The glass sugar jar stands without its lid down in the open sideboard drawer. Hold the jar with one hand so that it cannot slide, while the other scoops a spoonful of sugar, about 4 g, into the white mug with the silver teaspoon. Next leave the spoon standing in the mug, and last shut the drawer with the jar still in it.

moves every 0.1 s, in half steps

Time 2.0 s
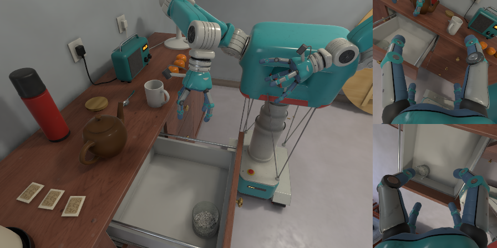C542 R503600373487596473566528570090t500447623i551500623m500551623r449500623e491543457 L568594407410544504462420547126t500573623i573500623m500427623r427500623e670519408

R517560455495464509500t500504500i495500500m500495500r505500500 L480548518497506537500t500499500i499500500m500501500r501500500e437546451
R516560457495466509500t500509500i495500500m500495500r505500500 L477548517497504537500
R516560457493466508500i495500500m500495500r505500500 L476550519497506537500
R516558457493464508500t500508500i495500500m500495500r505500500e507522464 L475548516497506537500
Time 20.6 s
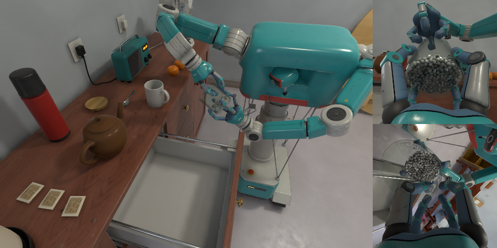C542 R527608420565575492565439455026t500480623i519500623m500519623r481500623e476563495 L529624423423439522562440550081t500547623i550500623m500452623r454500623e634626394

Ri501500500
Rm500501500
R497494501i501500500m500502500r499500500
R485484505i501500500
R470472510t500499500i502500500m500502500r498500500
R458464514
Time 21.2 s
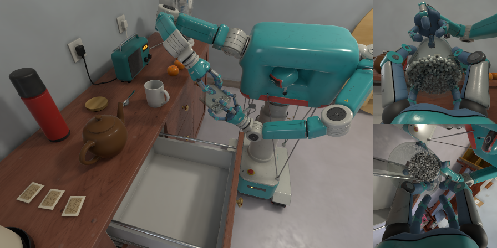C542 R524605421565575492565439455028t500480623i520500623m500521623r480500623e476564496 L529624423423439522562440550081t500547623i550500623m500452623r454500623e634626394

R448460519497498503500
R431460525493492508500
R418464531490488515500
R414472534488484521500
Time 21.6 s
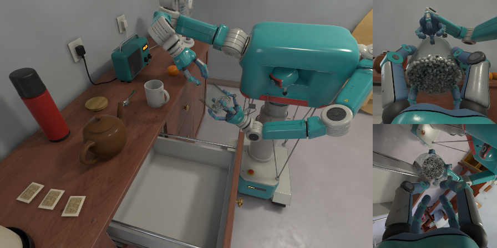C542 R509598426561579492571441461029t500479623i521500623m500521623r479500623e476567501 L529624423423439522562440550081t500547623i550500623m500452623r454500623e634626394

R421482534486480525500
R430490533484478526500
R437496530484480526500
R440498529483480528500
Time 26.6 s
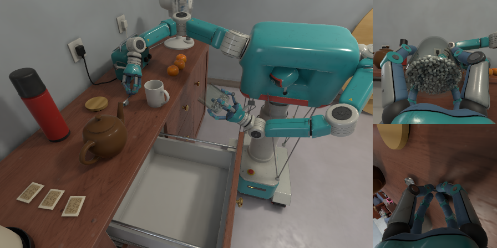C542 R432633456485582444576546547008t500489623i512500623m500511623r487500623e491581536 L528624424418448524556436552081t500547623i550500623m500452623r454500623e635623391

Rt500505500i496500501m500496501r506500500e498486495
Rt500505500i495500500m500496500r506500500
R501508498t500505500i494500500m500494500r506500500e498490495
Ri493500499m500493499r506500499
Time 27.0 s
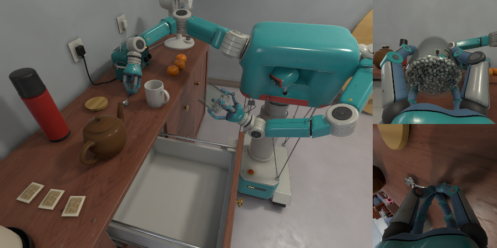C542 R432633456485581444576546546002t500493624i511500624m500509624r492500625e491578535 L528624424418448524556436552081t500547623i550500623m500452623r454500623e635624391

R501506498t500504499i492500499
R501498498t500505498i493500497m500494497r507500497e499490497
R501484498t500507497i490500495m500491495r510500495
R501466496
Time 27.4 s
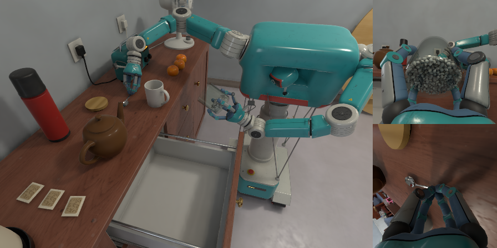C542 R432632456485582445576545547000t500495624i509500625m500508625r492500625e491576535 L528624424418448524556436552081t500547623i550500623m500452623r454500623e635623391

R503448497r510500495
R505440498
R506440496t500506496r509500495
R506448496t500505496
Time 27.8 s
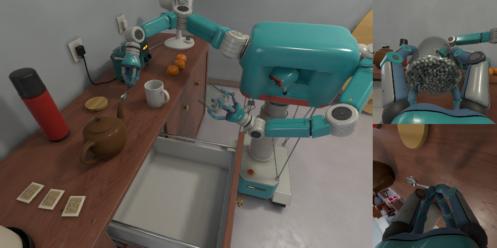C542 R433620455485582445576546547000t500495624i509500625m500508625r492500625e492573535 L528624424418448524556436552081t500547623i550500623m500452623r454500623e635623391

R505462498
R503480499t500505497
hold
Rr508500496
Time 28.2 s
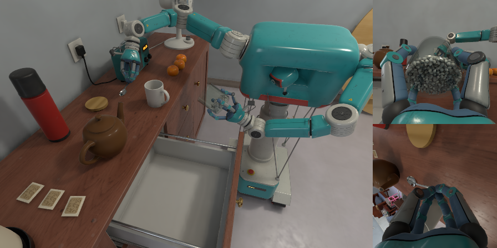C542 R434616454485582445576545547000t500494624i509500625m500508624r493500625e492572535 L528624424418448524556436552081t500547623i550500623m500452623r454500623e635623391

Rt500505497
R502496501500498500500
R504486500500492500500r507500496
R509474499501486503500
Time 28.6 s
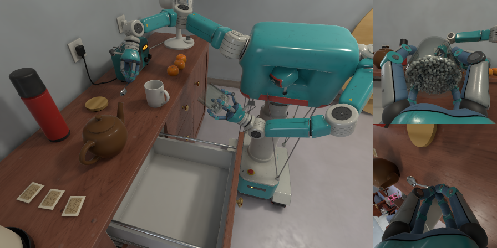C542 R434615454486582444575545549000t500494624i509500625m500508624r493500625e492572535 L528624424418448524556436552081t500547623i550500623m500452623r454500623e635623391

R515460499505478504500e495506496
R519450501507472505500t500504497
R522448498507468505500r507500496
R527450495507466505500
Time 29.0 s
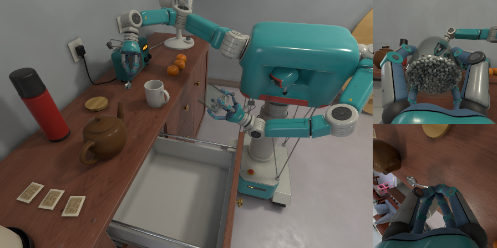C542 R438606454494584446562545564000t500494623i509500625m500508624r493500624e491572533 L528624424418448524556436552081t500547623i550500623m500452623r454500623e635624391

R536460490507466505500
R542472486507466505500r506500497
R546480485507464505500
R549484484507464505500
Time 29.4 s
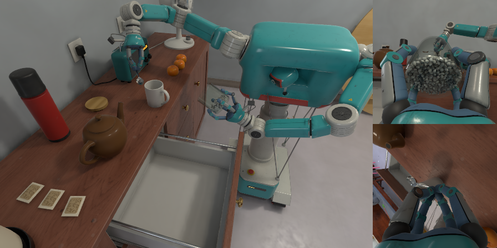C542 R446599451504587451542543580000t500494623i509500625m500508624r492500624e489571530 L528624424418448524556436552081t500547623i550500623m500452623r454500623e635624391

R549486482507466505500
R549486482507466505500e489502485
R551486483507466505500t500504498e487502482
R552486481507466505500e487498482
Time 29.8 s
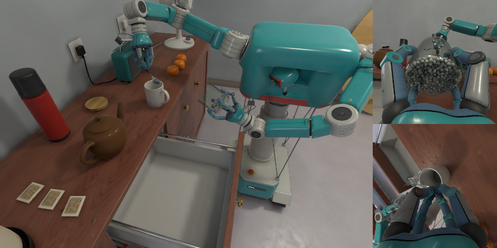C542 R457597447513590458518540590000t500494623i509500625m500508624r492500624e487571528 L528624424418448524556436552081t500547623i550500623m500452623r454500623e635624391

R555488480509464505500e488494481
R555490480507464505500r505500497e487494478
R557496479507466503500t500503498e487496478
R560498478507466505500t500503498
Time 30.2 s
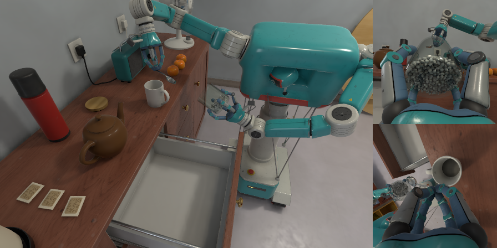C542 R469596443520593468492534594000t500494623i509500625m500508624r492500624e484570523 L528624424418448524556436552081t500547623i550500623m500452623r454500623e635623391

R565500475507466505500t500503497
R567504474507466505500
R562506477507468505500
R556504481507472503500
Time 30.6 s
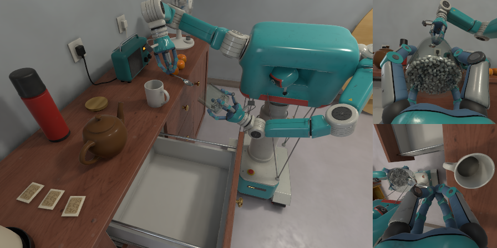C542 R483597438523595478467529590000t500494622i509500625m500508624r492500624e482568517 L528624424418448524556436552081t500547623i550500623m500452623r454500623e635624391

R542502486504480501500
R527500491502488501500
R512498496502494501500
hold
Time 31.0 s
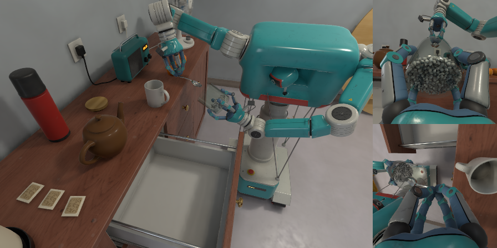C542 R489598436524596483457526587001t500494622i509500625m500508624r492500624e480567513 L528624424418448524556436552081t500547623i550500623m500452623r454500623e635623391

hold
Rt500503498
R501498503
R511510498
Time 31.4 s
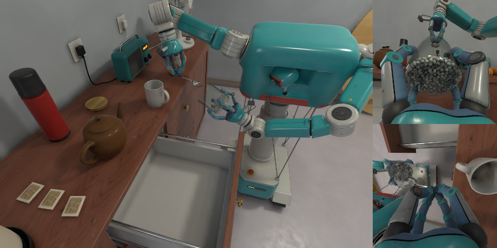C542 R490598435524596483457526587001t500494622i509500625m500508624r492500624e480567513 L528624424418448524556436552081t500547623i550500623m500452623r454500623e635623391

R524522494503502503500
R529528492505502504500r504500497
R531528491504502506500
R529528492504502506500
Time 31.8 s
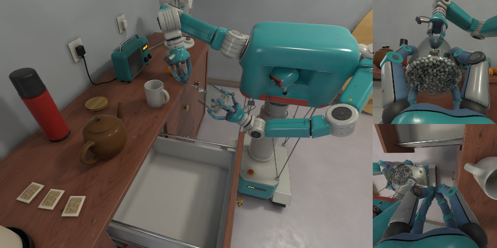C542 R496605433520597486458521588001t500494622i509500625m500508624r492500623e480566512 L528624424418448524556436552081t500547623i550500623m500452623r454500623e635623391

R524524494502502507500
R521524495502500507500
R519522496503500510500
R519520494503500510500
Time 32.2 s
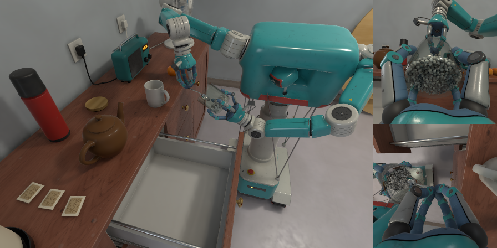C542 R500610432514598488457517589000t500494622i509500625m500508624r492500623e479566509 L528624424418448524556436552081t500547623i550500623m500452623r454500623e635623391

R521518495501500509500
R520514497501500509500
R520510497503500508500
R521506495503500508500
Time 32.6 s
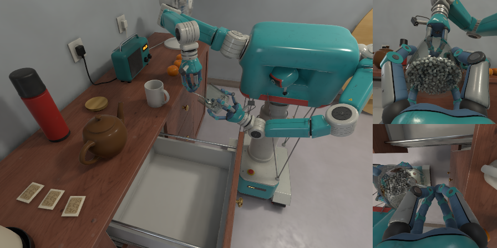C542 R504614431508599490456513589000t500494622i509500625m500508624r492500623e478565505 L528624424418448524556436552081t500547623i550500623m500452623r454500623e635623391

R519506496503500510500r504500498 Lt500470492i457500487m500543486r542500485
R519504496501500509500
R519504496501500509500
R519504496
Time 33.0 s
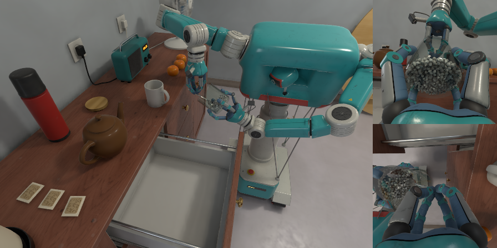C542 R508615430501600491455508589000t500494622i509500625m500508624r492500623e477565500 L528624424418448524556436552081t500547623i550500623m500452623r454500623e635623391

R517504496
R509502499498500493500
R502498501496500483500t500502498
R497496503494502476500
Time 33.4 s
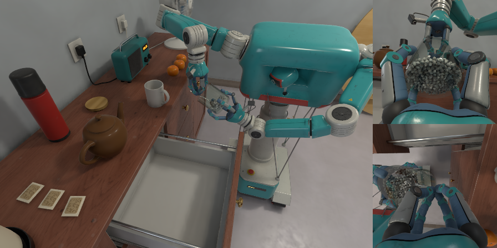C542 R509616429509599489456514589001t500494622i509500625m500508624r492500623e477565501 L528624424418448524556436552081t500547623i550500623m500452623r454500623e635624391

R497496503493500474500
R497498501491500473500
R497498503491500473500
R497496503493500474500e506510530
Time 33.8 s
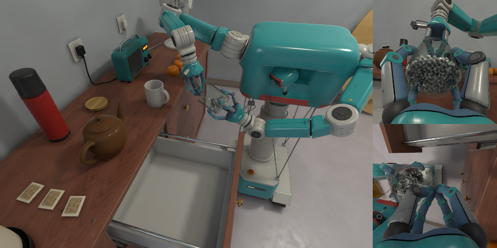C542 R509616430528595484460527588001t500493621i509500625m500508624r492500623e478566508 L528624424418448524556436552081t500547623i550500623m500452623r454500623e635623391

R495496502493500474500
R488498504492500476500
R480498507493500478500t500503499
R475498510494500481500
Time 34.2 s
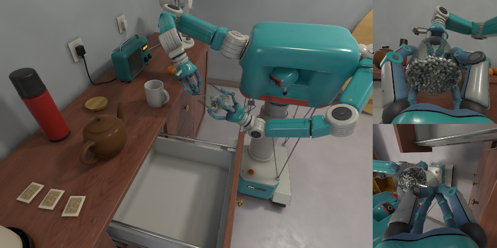C542 R506616430545587479466538586001t500493621i509500625m500508624r492500623e480567513 L528624424418448524556436552081t500547623i550500623m500452623r454500623e635624391

R473498509496500483500
R473496509494500487500
R475494510495500490500
R475490510498500493500
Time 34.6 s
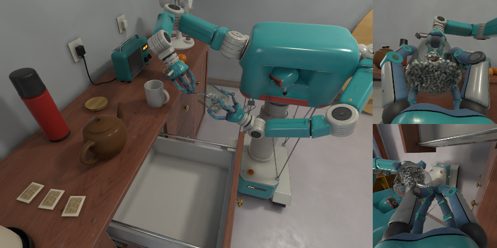C542 R501615432553582476470544585001t500494622i509500625m500508624r492500623e481568516 L528624424418448524556436552081t500547623i550500623m500452623r454500623e635624391

R478486509500500496500
R480486507
R483486506
R490490505
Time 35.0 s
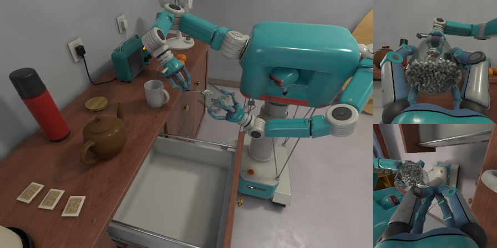C542 R496613433554581476471544585001t500494622i509500625m500508624r492500623e481568516 L528624424418448524556436552081t500547623i550500623m500452623r454500623e635624391

hold
hold
hold
hold
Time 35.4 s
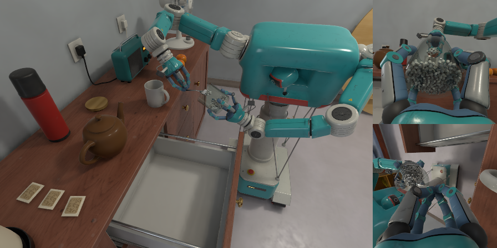C542 R496613433553581476471544585001t500494622i509500625m500508624r492500623e481568516 L528624424418448524556436552081t500547623i550500623m500452623r454500623e635624391

hold
hold
hold
hold
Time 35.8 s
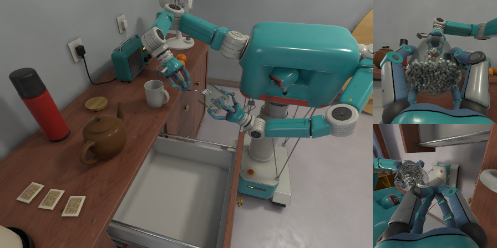C542 R496613433553581476471544585001t500494622i509500625m500508624r492500623e481568516 L528624424418448524556436552081t500547623i550500623m500452623r454500623e635624391

hold
hold
R504498500507500498500
R510498497515500499500
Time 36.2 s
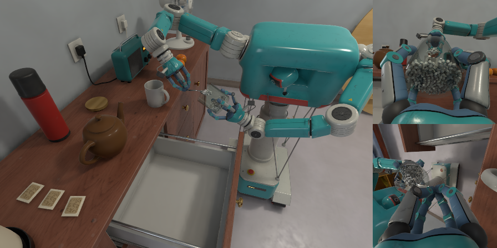C542 R497613433554582479471541586001t500494622i509500625m500508624r492500623e481568516 L528624424418448524556436552081t500547623i550500623m500452623r454500623e635624391

R514498492523500500500
R515498493528502500500
R514500492526502499500
R512500496520502499500
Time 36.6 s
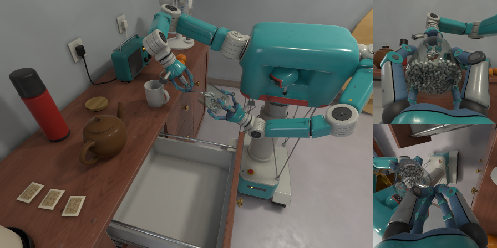C542 R500613431554584494472524593001t500494622i509500625m500508624r492500623e478567507 L528624424418448524556436552081t500547623i550500623m500452623r454500623e635624391

R507498498513500501500
R504496500
R502498501493500502500
R502498505483500504500
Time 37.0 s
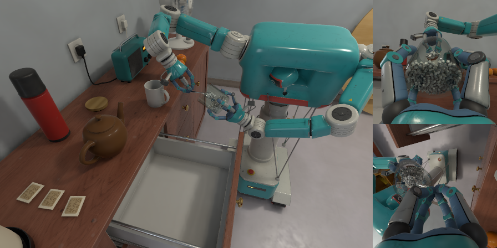C542 R500613431553585495472524593001t500494622i509500625m500508624r492500623e477566505 L528624424418448524556436552081t500547623i550500623m500452623r454500623e635624391

R502496507476498508500
R502496505469496509500
R500498504467496509500e517512551
R500500506467496509500
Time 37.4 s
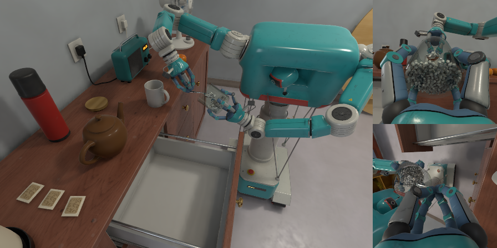C542 R500614432548585477467542585001t500494622i509500625m500508624r492500623e480567514 L528624424418448524556436552081t500547623i550500623m500452623r454500623e635624391

R502500507467496509500
R502498507469498509500
R500498506476498508500
R500498504483498504500
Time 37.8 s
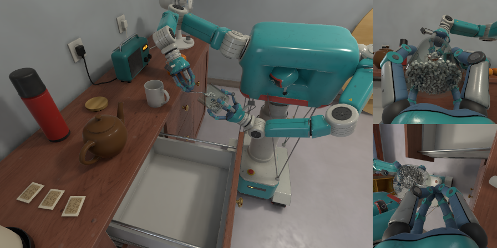C542 R500614432543581461462556574001t500494622i509500625m500508624r492500623e485570524 L528624424418448524556436552081t500547623i550500623m500452623r454500623e635624391

hold
R499496502501500498500
R493496502509502493500
R491496501518502487500
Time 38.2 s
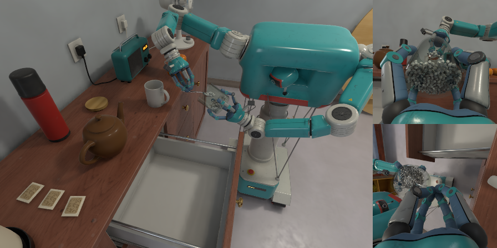C542 R500614433546581463465555576001t500494622i509500625m500508624r492500623e485570525 L528624424418448524556436552081t500547623i550500623m500452623r454500623e635624391

R489496500525502486500
R489494500525502486500
R491494501519500488500
R495496502512500492500
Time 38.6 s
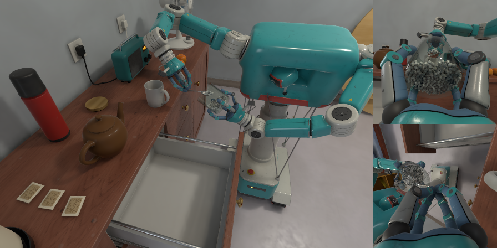C542 R497613433553581475470545584001t500494622i509500625m500508624r492500623e482568517 L528624424418448524556436552081t500547623i550500623m500452623r454500623e635624391

R497498501506500496500
hold
hold
hold
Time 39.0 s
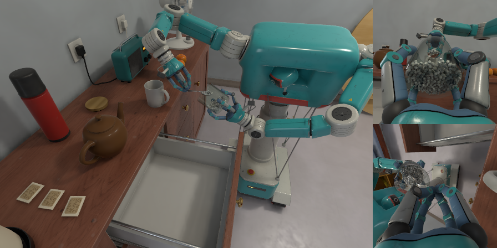C542 R497613433554581477470544585001t500494622i509500625m500508624r492500623e481568516 L528624424418448524556436552081t500547623i550500623m500452623r454500623e635624391

hold
hold
hold
hold
